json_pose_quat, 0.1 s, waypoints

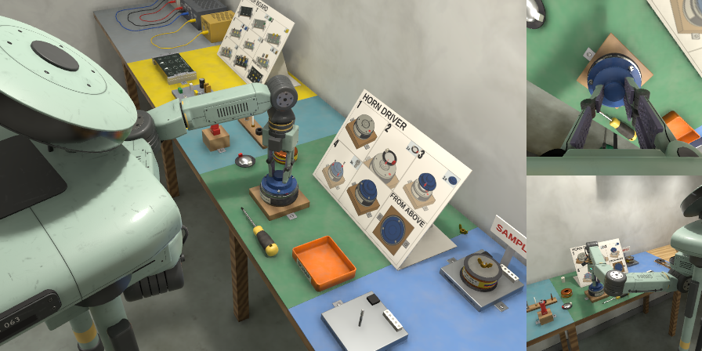R 715 179 106, 0 0 -100, 45 -89 0, 32. Base. Camera -5 -594 924, 51 60 -62, 76 -65 0
{"arm": {"position": [0.715, 0.179, 0.106], "rotation": [0.001, 0.973, 0.231, -0.001], "gripper": 0.032}, "base": [0.000, 0.000, 0.000]}

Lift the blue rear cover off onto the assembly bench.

{"arm": {"position": [0.715, 0.179, 0.114], "rotation": [0.002, 0.972, 0.234, 0.000], "gripper": 0.001}, "base": [0.000, 0.000, -0.001]}
